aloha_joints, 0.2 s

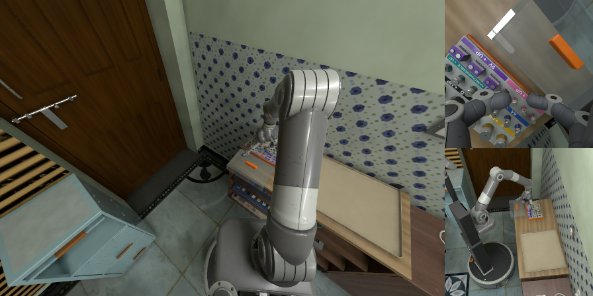R joints -3 34 -8 102 -12 61 -123, 576 -40 947, -13 -2 -99, -18 98 0, 21, tips 0 -23 158, 30 122 159, 0 21 160, -30 124 157. Torso joints 789. Base. Camera 16 162 1652, 62 4 -78, 7 -100 0
[-0.049, 0.595, -0.144, 1.774, -0.218, 1.059, -2.155, 0.14, 0.000, -0.023, 0.158, 0.030, 0.122, 0.159, 0.000, 0.021, 0.160, -0.030, 0.124, 0.157, 0.789, 0.000, 0.000, 0.000]

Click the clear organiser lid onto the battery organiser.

[-0.046, 0.542, -0.106, 1.857, -0.229, 0.986, -2.232, 0.15, 0.000, -0.024, 0.158, 0.030, 0.126, 0.156, 0.000, 0.022, 0.160, -0.030, 0.124, 0.157, 0.789, 0.000, 0.000, 0.000]
